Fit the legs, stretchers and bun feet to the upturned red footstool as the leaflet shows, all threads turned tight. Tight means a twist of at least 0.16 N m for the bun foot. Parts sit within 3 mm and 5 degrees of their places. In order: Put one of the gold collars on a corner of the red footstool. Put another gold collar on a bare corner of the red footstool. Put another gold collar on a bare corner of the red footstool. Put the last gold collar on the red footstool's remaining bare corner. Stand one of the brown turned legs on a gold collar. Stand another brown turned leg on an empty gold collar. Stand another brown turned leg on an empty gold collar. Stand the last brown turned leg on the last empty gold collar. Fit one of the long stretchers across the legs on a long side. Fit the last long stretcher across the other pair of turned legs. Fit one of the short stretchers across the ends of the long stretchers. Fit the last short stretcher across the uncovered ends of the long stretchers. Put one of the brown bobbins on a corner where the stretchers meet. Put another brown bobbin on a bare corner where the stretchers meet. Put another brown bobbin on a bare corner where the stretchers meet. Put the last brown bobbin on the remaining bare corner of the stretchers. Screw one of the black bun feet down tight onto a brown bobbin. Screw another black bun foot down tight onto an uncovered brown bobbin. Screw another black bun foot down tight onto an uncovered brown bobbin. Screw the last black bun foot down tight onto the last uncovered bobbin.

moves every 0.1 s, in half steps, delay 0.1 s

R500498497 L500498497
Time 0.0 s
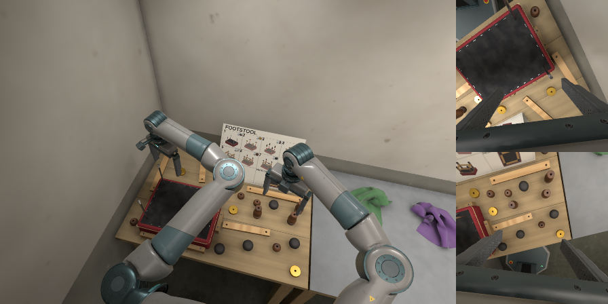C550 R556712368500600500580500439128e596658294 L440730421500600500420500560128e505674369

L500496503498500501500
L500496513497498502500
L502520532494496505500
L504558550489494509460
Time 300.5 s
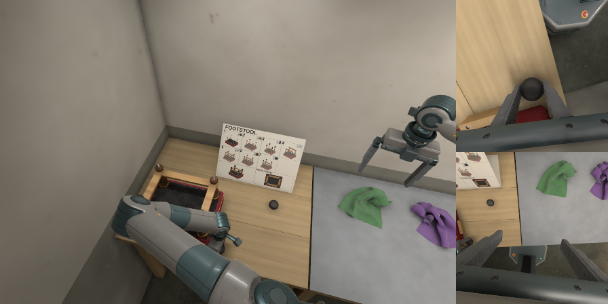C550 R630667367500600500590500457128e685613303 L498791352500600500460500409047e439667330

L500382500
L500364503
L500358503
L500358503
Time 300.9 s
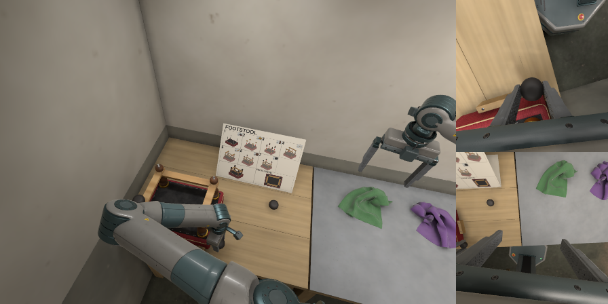C550 R630667367500600500590500457128e685613303 L498773352500600500460500409047e433660322

L498358504
L499358506
L498358507500498500500
L497358512500492500500e488492479
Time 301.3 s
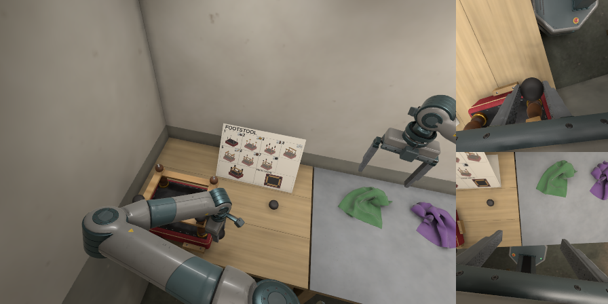C550 R630667367500600500590500457128e685613303 L498749354500600500460500409047e428654313

L495364522500482500500e495500491
L493388533498470501500
L491416543498460501500
L492450547498454501500
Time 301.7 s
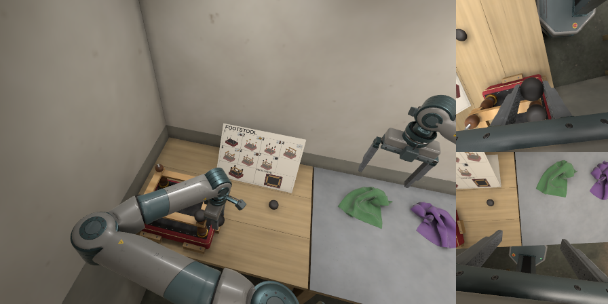C550 R630667367500600500590500457128e685613303 L497726357500600501468501405047e427653309

L493476549500452500500
L492494547500452500500
L490502546501452502500
L490506546503452500500
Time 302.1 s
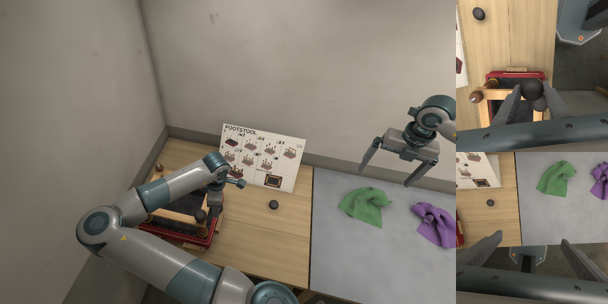C550 R630667367500600500590500457128e685613303 L495721366500600499495499400047e429653313

L490506546503452500500
L492506547503452500500
L492506547500452500500
L492508547500450500500
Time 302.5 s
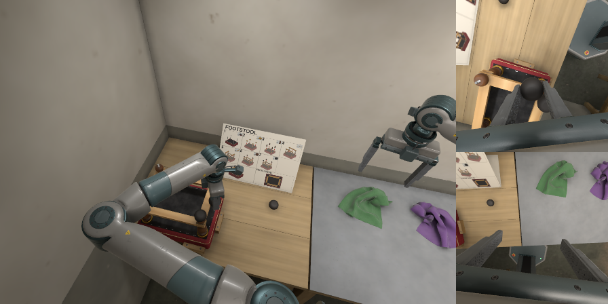C550 R630667367500600500590500457128e685613303 L494722374500600500524500403047e430654317

L492508545500450500500
L492506545501452502500
L492506545503452500500
L492506547503452500500
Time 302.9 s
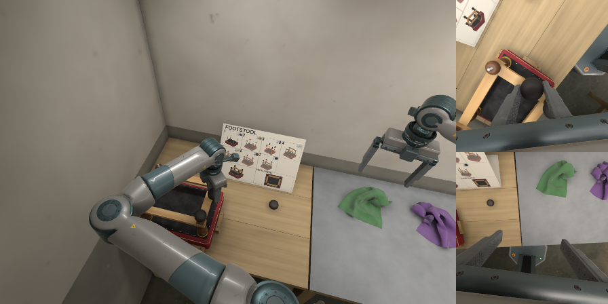C550 R630667367500600500590500457128e685613303 L492724383500600499551499414047e433654322

L492506547501452502500
L490506546501452502500
L490506546501452502500
L490508546501452502500
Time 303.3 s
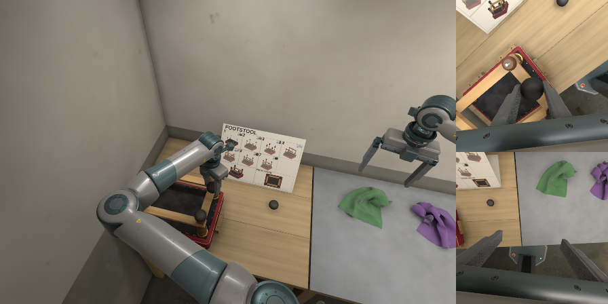C550 R630667367500600500590500457128e685613303 L490725392500600499574499432047e436655326

L492506545503454500500
L494506538503460500500
L495502529502468499500
L497500515500482500500
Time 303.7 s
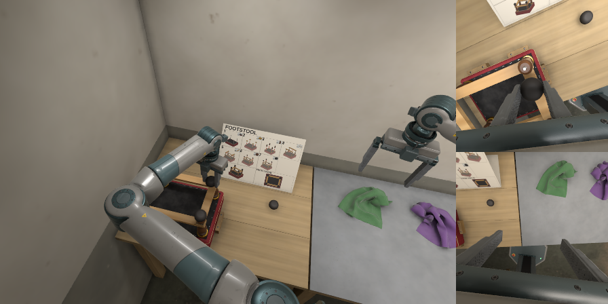C550 R630667367500600500590500457128e685613303 L489727400500600500589500455047e438656331

hold
L502498499501498502500
hold
L502496496
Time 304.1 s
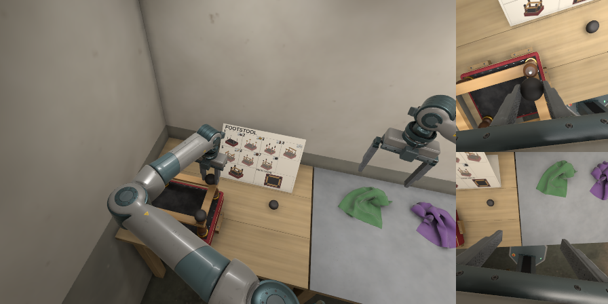C550 R630667367500600500590500457128e685613303 L488728402500600500593500462047e439656332

hold
L500496497
L503496500
L508498517
L516498533
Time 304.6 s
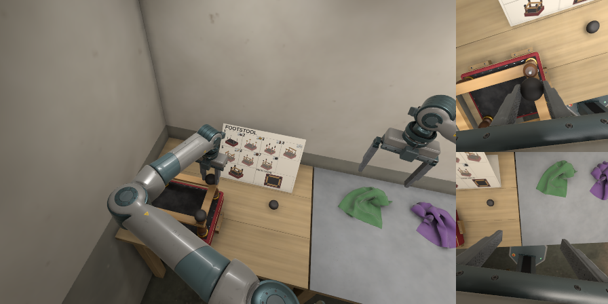C550 R630667367500600500590500457128e685613303 L488728402500600500593500463047e439656332

L517498538
L516498530e525498534
L510500515
L504502505
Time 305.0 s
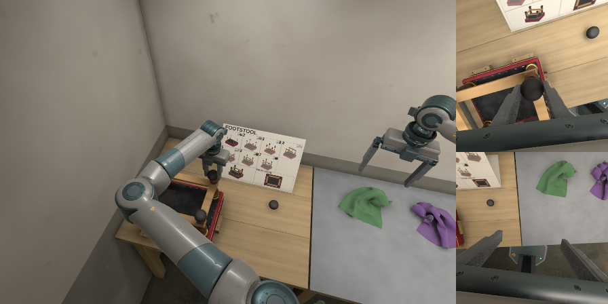C550 R630667367500600500590500457128e685613303 L491728408500600500593500462047e443657337

L500506497
L500508497
L500514497
L502518499
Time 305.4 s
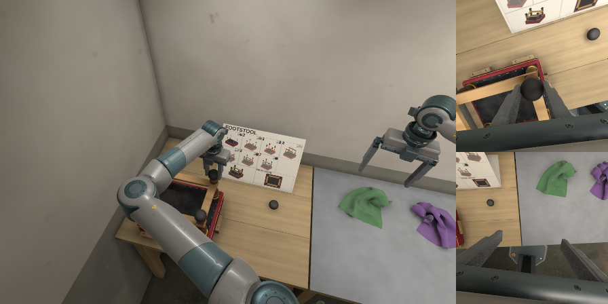C550 R630667367500600500590500457128e685613303 L491729409500600500593500462047e444657338

L500514497
L502506496
hold
hold
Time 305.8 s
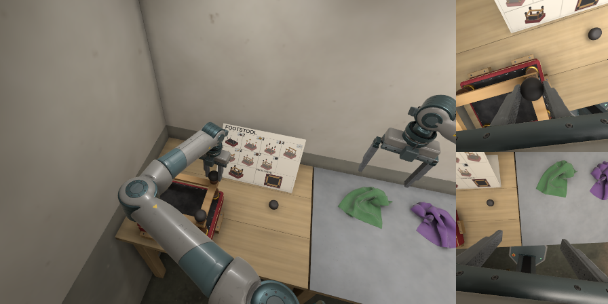C550 R630667367500600500590500457128e685613303 L491732409500600500593500462047e444657338

hold
L500500497500544500500
L500500497500588500500
L500500497500620500500
L500500497500630500500
